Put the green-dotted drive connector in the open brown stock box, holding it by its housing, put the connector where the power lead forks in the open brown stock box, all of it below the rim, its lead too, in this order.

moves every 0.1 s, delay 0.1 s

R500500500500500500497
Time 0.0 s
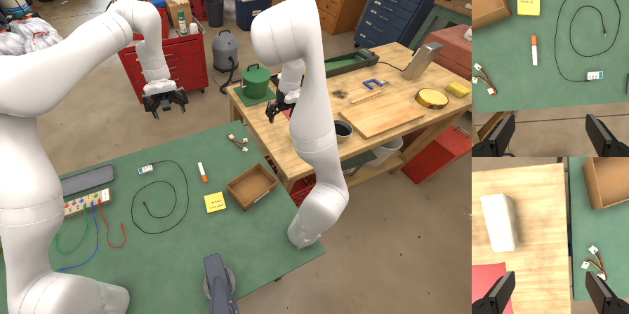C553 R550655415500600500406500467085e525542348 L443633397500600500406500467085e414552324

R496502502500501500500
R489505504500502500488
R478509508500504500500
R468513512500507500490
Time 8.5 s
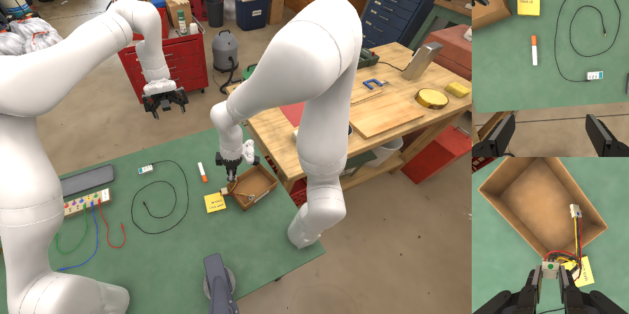C553 R499675357500600500496500400022e527533317 L443633397500600500406500467085e414552324

hold
hold
hold
hold
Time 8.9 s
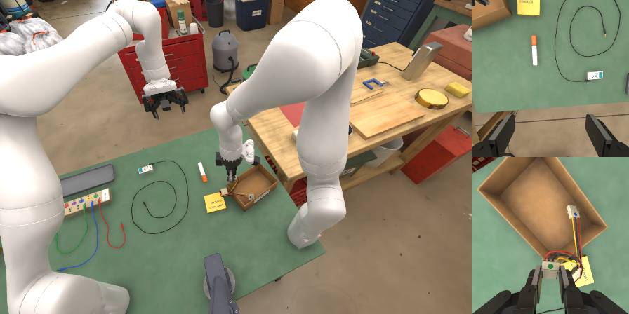C553 R499675357500600500496500400022e527533317 L443633397500600500406500467085e414552324

hold
hold
hold
hold
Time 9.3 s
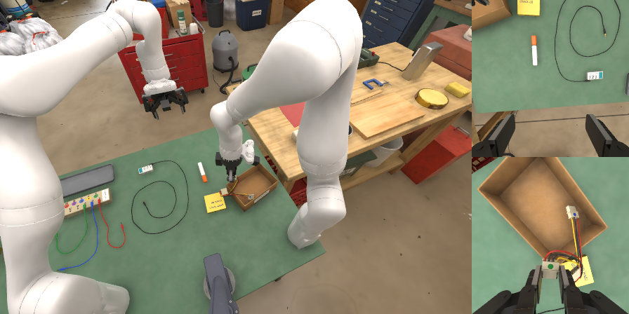C553 R499675357500600500496500400022e527533317 L443633397500600500406500467085e414552324

R506506498500503500500
R511513496500505500500
R514522495500506500500
R514529495500507500500
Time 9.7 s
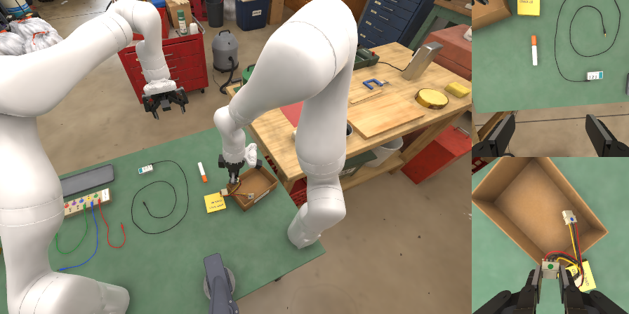C553 R503681356500600500490500401022e524535319 L443633397500600500406500467085e414552324

R511533497
R506532499
R503525499
R502516500
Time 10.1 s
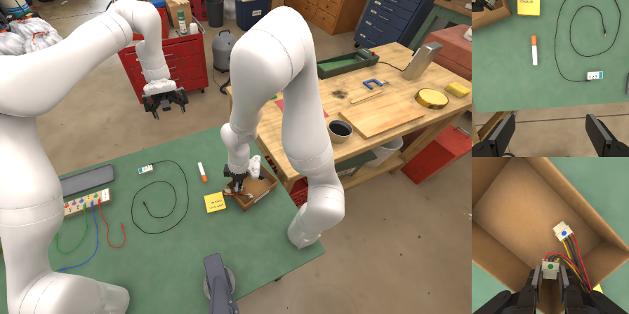C553 R506694355501600500486500401022e514541328 L443633397500600500406500467085e414551324

R501507500
hold
hold
hold
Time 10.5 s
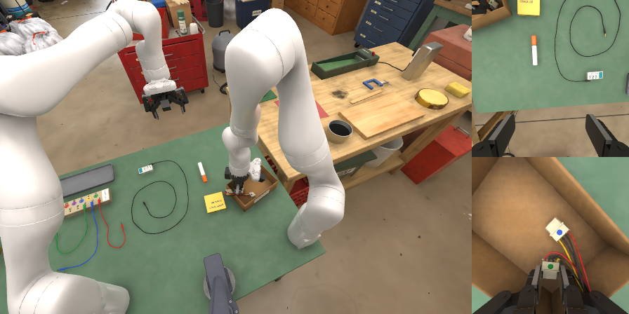C553 R506696355500600500486500401022e514541330 L443633397500600500406500467085e414552324

hold
R500501500500500500514
hold
hold
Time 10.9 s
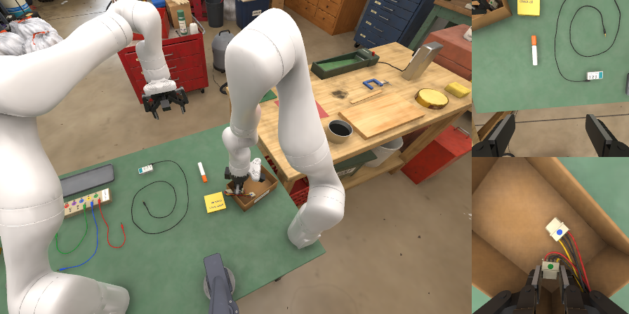C553 R506696355500600500486500401034e514541331 L443633397500600500406500467085e414552324

hold
R500495500
R500486500
R499478501
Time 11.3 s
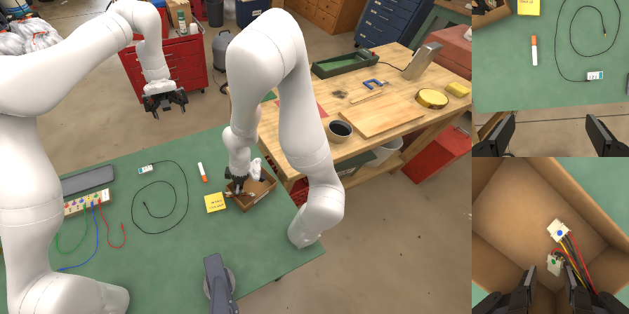C553 R506693355500600500486500401036e515540328 L443633397500600500406500467085e414552324

R499472500
R498467499
R496464497500499500500
R490468493501491499500
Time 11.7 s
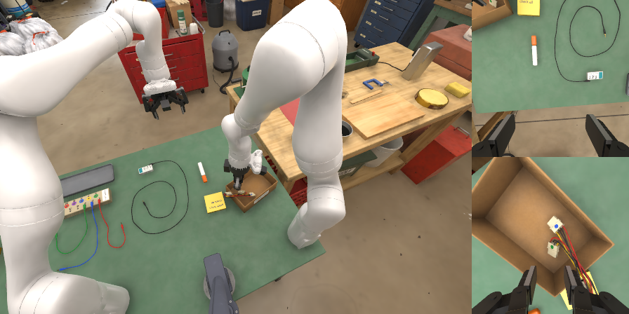C553 R505677354499600500488500401036e528533317 L443633397500600500406500467085e414552324

R482478486501478499500
R479487484500474499500
R482493486500478499500
R489497491500486500500
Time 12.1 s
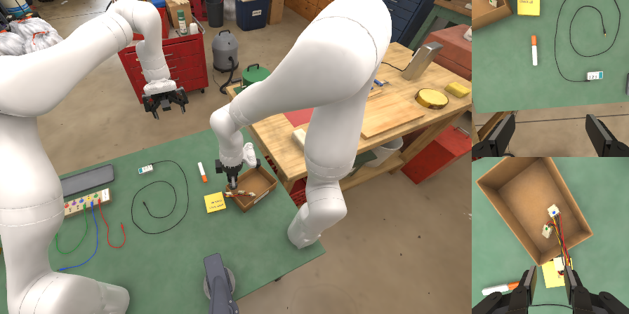C553 R497672348500600501522501402036e533531313 L443633397500600500406500467085e414552324

R495499496
hold
hold
hold
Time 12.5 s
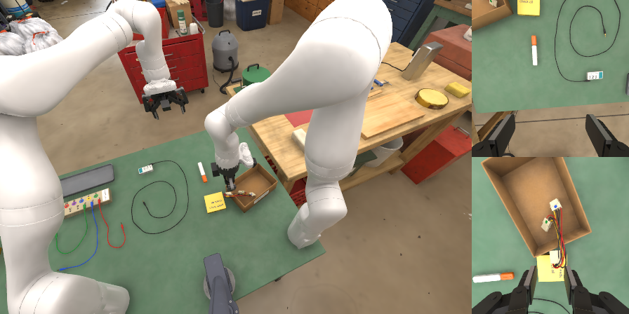C553 R496672347500600500524500403036e533531313 L442633397500600500406500467085e414552324

R500504500495498500503
R500507500489495500500e487505523
R499508500486494501506e486507534
R499509499484493502500e485510540
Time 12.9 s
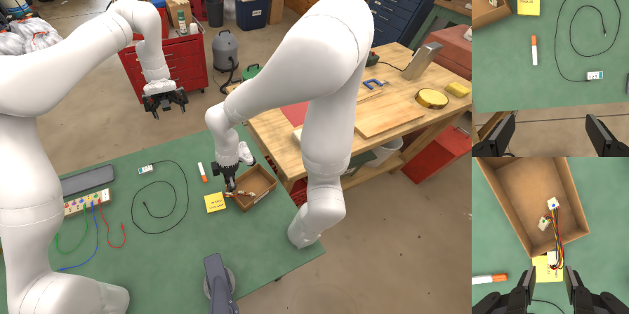C553 R496674347500599488530488405042e529533321 L443633397500600500406500467085e414552324

R498510500483493502500e484513545
R498510500482493502500e485516548
R499512498482493501500e482520547
R500514496485495501500
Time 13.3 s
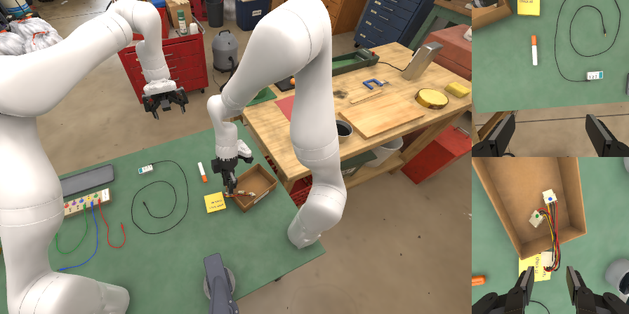C553 R495679346501593463541466415042e521540340 L443633397500600500406500467085e414551324

R500516495491497501503
R500516494
R500514493
R501511494500501500475
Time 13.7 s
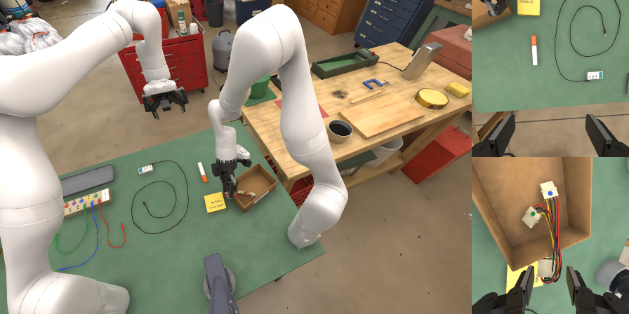C553 R495685344502590456543460419045e516545347 L443633397500600500406500467085e414552324

hold
hold
hold
hold
